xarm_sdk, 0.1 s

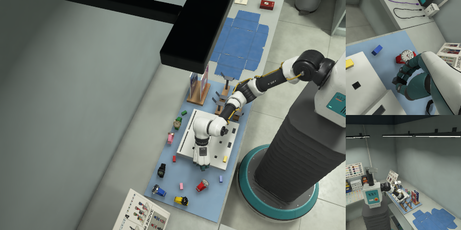R 468 -352 87, 5 -10 -99, 73 68 -3, 9, tips 15 35 124, 24 59 125, 7 60 125, -10 41 58, -21 40 53. Base. Camera 870 -93 1397, -34 -36 -87, -63 77 -7
arm.set_servo_cartesian([468.3, -351.5, 87.1, -178.1, 6.2, 133.4])
arm.set_gripper_position(83)
arm.move_thumb(15.3, 35.0, 124.2)
arm.move_index(23.9, 59.3, 125.4)
arm.move_middle(6.7, 59.6, 125.3)
arm.move_ring(-9.9, 40.8, 58.0)
arm.move_little(-21.4, 39.9, 52.7)
base.move(0.0, 0.0, 0.0)

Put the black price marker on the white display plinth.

arm.set_servo_cartesian([423.9, -334.7, 92.3, -176.1, 7.1, 150.3])
arm.set_gripper_position(0)
arm.move_thumb(16.3, 46.5, 120.8)
arm.move_index(22.8, 53.4, 123.5)
arm.move_middle(6.0, 53.8, 122.6)
arm.move_ring(-10.0, 40.9, 57.7)
arm.move_little(-20.9, 40.4, 52.2)
